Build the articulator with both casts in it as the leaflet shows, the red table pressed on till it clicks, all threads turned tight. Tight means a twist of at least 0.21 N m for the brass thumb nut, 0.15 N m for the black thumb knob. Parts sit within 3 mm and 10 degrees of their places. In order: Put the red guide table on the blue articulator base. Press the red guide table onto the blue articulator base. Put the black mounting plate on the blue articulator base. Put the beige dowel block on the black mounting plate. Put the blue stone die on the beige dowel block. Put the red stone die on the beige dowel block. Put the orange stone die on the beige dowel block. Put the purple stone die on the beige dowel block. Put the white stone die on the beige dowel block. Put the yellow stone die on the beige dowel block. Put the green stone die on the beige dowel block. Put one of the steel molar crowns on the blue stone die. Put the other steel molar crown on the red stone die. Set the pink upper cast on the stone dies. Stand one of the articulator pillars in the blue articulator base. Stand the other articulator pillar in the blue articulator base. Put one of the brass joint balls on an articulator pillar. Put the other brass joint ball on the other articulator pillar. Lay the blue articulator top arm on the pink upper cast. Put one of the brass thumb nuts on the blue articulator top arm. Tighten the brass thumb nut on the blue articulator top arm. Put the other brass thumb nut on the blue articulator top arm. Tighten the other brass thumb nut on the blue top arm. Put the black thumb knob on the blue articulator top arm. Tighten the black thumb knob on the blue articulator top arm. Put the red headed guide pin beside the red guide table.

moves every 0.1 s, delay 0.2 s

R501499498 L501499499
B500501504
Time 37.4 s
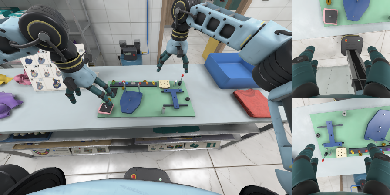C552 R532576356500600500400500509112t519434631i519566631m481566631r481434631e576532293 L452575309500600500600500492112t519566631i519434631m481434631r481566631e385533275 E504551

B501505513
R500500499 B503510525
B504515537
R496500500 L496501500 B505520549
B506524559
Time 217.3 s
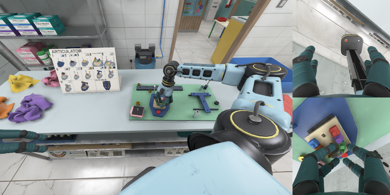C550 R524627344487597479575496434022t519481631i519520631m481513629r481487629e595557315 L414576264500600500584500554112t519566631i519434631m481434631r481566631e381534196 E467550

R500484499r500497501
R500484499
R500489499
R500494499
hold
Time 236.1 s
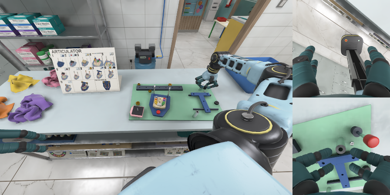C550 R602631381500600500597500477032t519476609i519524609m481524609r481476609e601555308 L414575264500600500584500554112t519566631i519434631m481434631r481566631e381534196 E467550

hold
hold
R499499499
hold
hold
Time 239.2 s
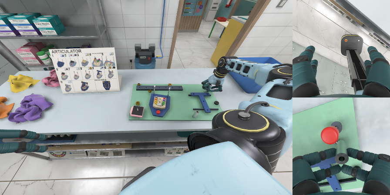C550 R613633375500600500596500473014t519486609i519516609m481507605r481492605e604552303 L414575264500600500584500554112t519566631i519434631m481434631r481566631e381534196 E467550

hold
hold
R499503499500501499500
R499507499499501499500
R498507499
R496505500
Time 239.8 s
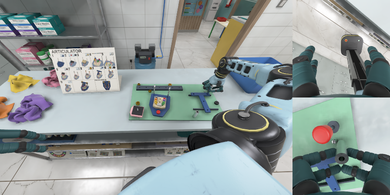C550 R613634375500600499596499472014t519486609i519516609m481507605r481492605e604552304 L414575264500600500584500554112t519566631i519434631m481434631r481566631e381534196 E467550

R494502502
R492500503
R491499504
R490499504
R490499505
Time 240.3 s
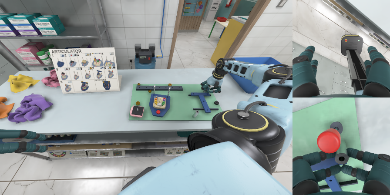C550 R611635376501600499596499472014t519486609i519516609m481507605r481492605e603554305 L414575264500600500584500554112t519566631i519434631m481434631r481566631e381534196 E467550

R490499504
R493499502
hold
hold
hold
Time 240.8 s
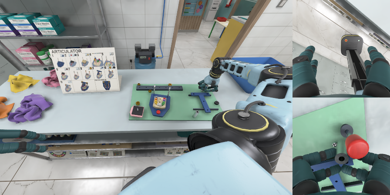C550 R608636378501600499596499472014t519486609i519516609m481507605r481492605e602554306 L414575264500600500584500554112t519566631i519434631m481434631r481566631e381534196 E467550

hold
R499498496
R499498494
R497498495
R496499498
R493499502
R491499505
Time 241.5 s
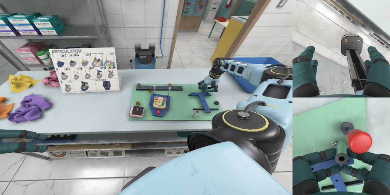C550 R607635377501600499596499472014t519486609i519516609m481507605r481492605e602554306 L414575264500600500584500554112t519566631i519434631m481434631r481566631e381534196 E467550

R491499506
R491499505
hold
hold
hold
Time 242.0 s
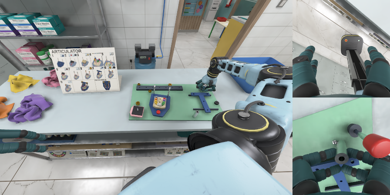C550 R604636379501600498596499472014t519486609i519516609m481507605r481492605e601555307 L414575264500600500584500554112t519566631i519434631m481434631r481566631e381534196 E467550

hold
R500499501501500500500
R500499502
R497499504
R493498504
R490498505
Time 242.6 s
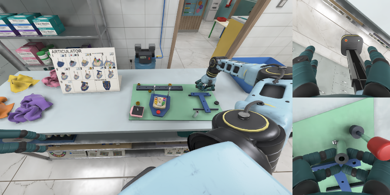C550 R603636380501600499596499472014t519486609i519516609m481507605r481492605e600555308 L414575264500600500584500554112t519566631i519434631m481434631r481566631e381534196 E467550

R490498504501500499500
R493499503
hold
hold
hold
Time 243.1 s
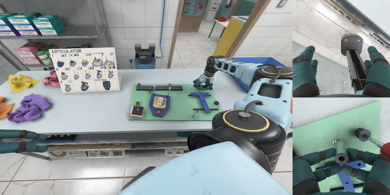C550 R600635382501600500596499472014t519486609i519516609m481507605r481492605e599556310 L414575264500600500584500554112t519566631i519434631m481434631r481566631e381534196 E467550

hold
R500493497
R500485496
R494475494
R484469490
R465476484
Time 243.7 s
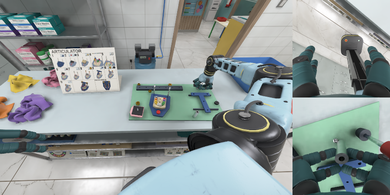C550 R600633382501600500596499472014t519486609i519516609m481507605r481492605e601555308 L414575264500600500584500554112t519566631i519434631m481434631r481566631e381534196 E467550

R449488477
R437497473
R435503471499500501500
R444511475
R458520481
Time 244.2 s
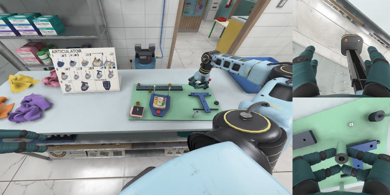C550 R582626375502600501596498472014t519486609i519516609m481507605r481492605e604551304 L414575264500600500584500554112t519566631i519434631m481434631r481566631e381533196 E467550

R475525488
R489524494
R497516497t500505497m500501500
hold
hold
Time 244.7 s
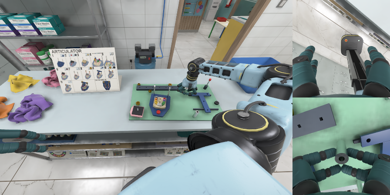C550 R568635369501600499596499472014t519486609i519516609m481507605r481492605e602554306 L414575264500600500584500554112t519566631i519434631m481434631r481566631e381534196 E467550

R500500498
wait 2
Rt500503499i500495497
Rt500500501i500500501
Rt500498500i500502500m500502500r500498500
Rt500496499i500504499m500504500r500495500
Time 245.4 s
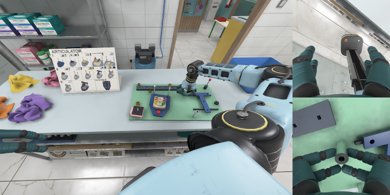C550 R568636369501600500596499472016t519485610i519517609m481508605r481492605e602554306 L414575264500600500584500554112t519566631i519434631m481434631r481566631e381534196 E467550

Rt500492499i500507499m500510501r500489501
Rt500492500i500508500m500511503r500489503
Rt500496500i500503500m500509503r500491503
Rm500506503r500495503
R499495499t500501500r500497502
R500488499t500501500m500502501
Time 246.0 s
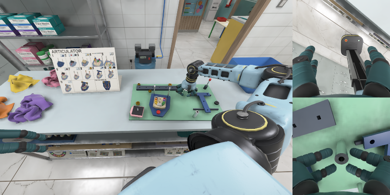C550 R568636369501600500596499472031t519477609i519524609m481519607r481481607e602554306 L414575264500600500584500554112t519566631i519434631m481434631r481566631e381534196 E467550

R500481499i500499500
R500478499
R499481499
R499488499
hold
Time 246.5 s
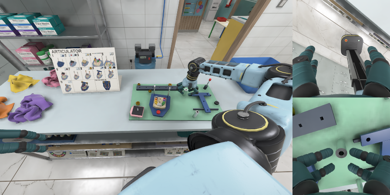C550 R568630369501600500596499472028t519478609i519522609m481521609r481479609e603552305 L414575264500600500584500554112t519566631i519434631m481434631r481566631e381534196 E467550

hold
hold
R502494500499504500500t500505500i500495500m500496500r500504500
R503489502499509500500
R508490507498523501500t500503500i500498500m500498500r500502500
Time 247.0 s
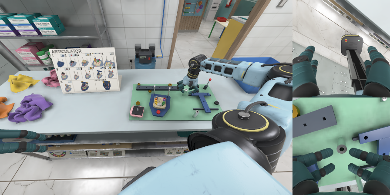C550 R568628369501600499596499471027t519479609i519522609m481521609r481479609e603552305 L414575264500600500584500554112t519566631i519434631m481434631r481566631e381534196 E467550

R512495512496536502500t500501499i500497499m500497499r500503499
R517500517495548504500t500500501i500500501m500500501r500500501
R520502520495553505500t500502499i500497499m500497499r500503499
R522502522496556506500t500504498i500494497m500494497r500506497
R524502523497557506500t500501500i500499500m500499500r500501500
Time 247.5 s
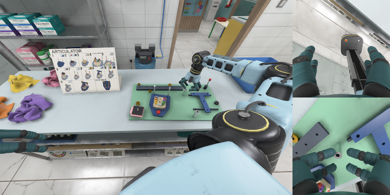C550 R574626375495600494567499426019t519482609i519518609m481518609r481482609e601553307 L414575264500600500584500554112t519566631i519434631m481434631r481566631e381534196 E467550

R525501524499558506500i500501501m500501501r500499501
R527501524500558506500
R529501524501558507500
R530503524502557507500
R529508522503553506500
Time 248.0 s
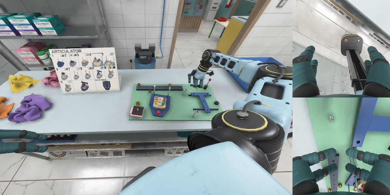C550 R584627385482598502487499401017t519483609i519517609m481517609r481483609e599556310 L414575264500600500584500554112t519566631i519434631m481434631r481566631e381534196 E467550

R526514519504547504500
R519519512503532502500
R510520506503518501500
R504515502
hold
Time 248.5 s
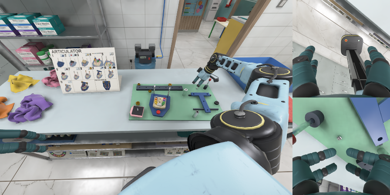C550 R594633393481597517433499426017t519483609i519517609m481517609r481483609e598558311 L414575264500600500584500554112t519566631i519434631m481434631r481566631e381534196 E467550

hold
hold
R500499498
hold
R500502498
R500507498
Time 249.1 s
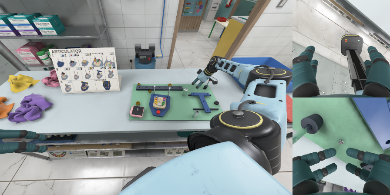C550 R595636394481597518431500427017t519483609i519517609m481517609r481483609e598558311 L414575264500600500584500554112t519566631i519434631m481434631r481566631e381534196 E467550

R500513498
R500515499
R500513499
hold
hold
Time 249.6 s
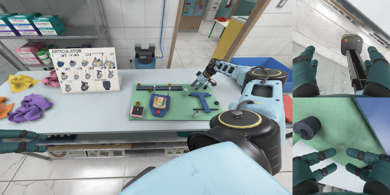C550 R595641394481597518431500427017t519483609i519517609m481517609r481483609e596560312 L414575264500600500584500554112t519566631i519434631m481434631r481566631e381534196 E467550

hold
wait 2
Rt500505500i500495500m500495500r500505500
hold
Rt500505500i500495500r500505500
Rt500505500i500495500m500495500r500505500
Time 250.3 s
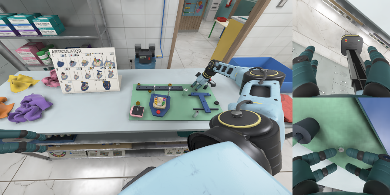C550 R595641394481597518431500427011t519487609i519514609m481514609r481486609e596561312 L414575264500600500584500554112t519566631i519434631m481434631r481566631e381534196 E467550

Rt500505500i500495500m500495500r500505500
Rt500500501i500499500m500495500r500505500
Rt500499500i500501500m500495500r500505500
Rm500495500r500505500
Rt500504498i500496498m500498498r500502498
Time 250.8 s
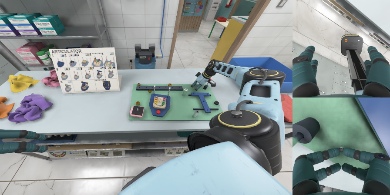C550 R595641394481597518431500427005t519490610i519511609m481508609r481493609e596561312 L414575264500600500584500554112t519566631i519434631m481434631r481566631e381534196 E467550

Ri500495497m500498497r500502497
Rt500504498
Ri500496498
Rr500502498
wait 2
R499496498
R498490498500499500500
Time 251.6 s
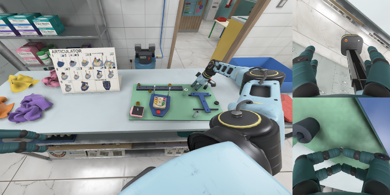C550 R595641394481597518431500427003t519491609i519510608m481507608r481494608e596561312 L414575264500600500584500554112t519566631i519434631m481434631r481566631e381534196 E467550

R495480496500496500500
R491473493500492500500t500503498i500495497m500497498r500503498
R481471487500484500500t500502499i500496498m500498499r500502499
R472473482500477500500t500503498i500495497m500497498r500503498
R466477478500471500500i500494497m500496498r500504498
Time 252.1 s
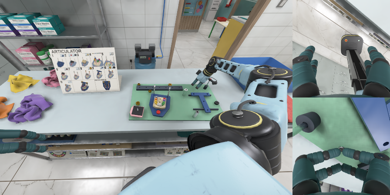C550 R592634392480597516438501422002t519491609i519510609m481506608r481494608e599557310 L414575264500600500584500554112t519566631i519434631m481434631r481566631e381534196 E467550

R462480475499468501500t500504498i500493496m500496497r500505497
R461482474499467501500t500505497i500492495m500495496r500505496
R460482473499466501500i500492494m500494496r500506496
R461482473499466500500t500506496i500491493r500506495
R461482473499465500500
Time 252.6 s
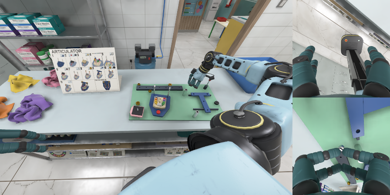C550 R576625382475597506479501402002t519492609i519510609m481506607r481494607e603552305 L414575264500600500584500554112t519566631i519434631m481434631r481566631e381533196 E467550

R462483473499465500500m500494496
R463483473500465501500
R463483473499466501500
R464482473499466501500
R464482474499466500500
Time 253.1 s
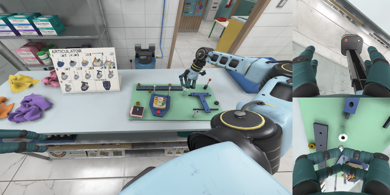C550 R560618371476597493529501404002t519492609i519510609m481506607r481495607e603551305 L414575264500600500584500554112t519566631i519434631m481434631r481566631e381533196 E467550

R464482474499466500500
R465483474499466500500
R466483475499466501500
R466483475499466501500
R467484475499466501500
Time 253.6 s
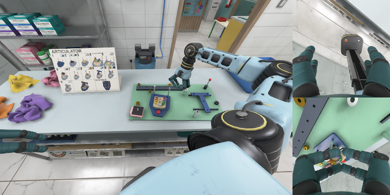C550 R545610360483597482572500431002t519492609i519510609m481506607r481495607e600553309 L414575264500600500584500554112t519566631i519434631m481434631r481566631e381533196 E467550

R467491476500466500500
R469500478500468500500
R477517483500475500500t500504498i500493495m500496498r500504498
R485530488499484500500t500502499i500495496m500498499r500502499
R493537494499492500500e494507505
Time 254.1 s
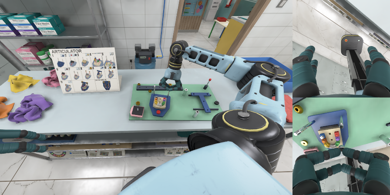C550 R531609351493597476596500472002t519492609i519510609m481506607r481494607e594558315 L414575264500600500584500554112t519566631i519434631m481434631r481566631e381533196 E467550

R498536497t500502499i500497499m500497498r500503498
R500529499i500497499m500496498r500504498
R501521498t500503498i500496498m500495497r500505497
R500512498t500504498i500495497m500494496r500506496
Rt500504497i500494496m500493495r500507495
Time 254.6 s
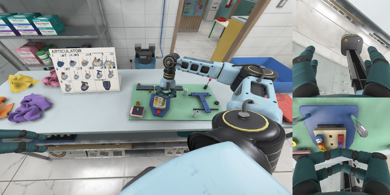C550 R529622349495596474598499479000t519494608i519506608m481506608r481494608e592561317 L414575264500600500584500554112t519566631i519434631m481434631r481566631e381533196 E467550

Rt500505497i500494495m500492495r500508494
Rt500503498i500496497m500495496r500506496
Rt500500501i500501500m500499499r500501499
Rt500499500m500500499r500500499
Rt500499500
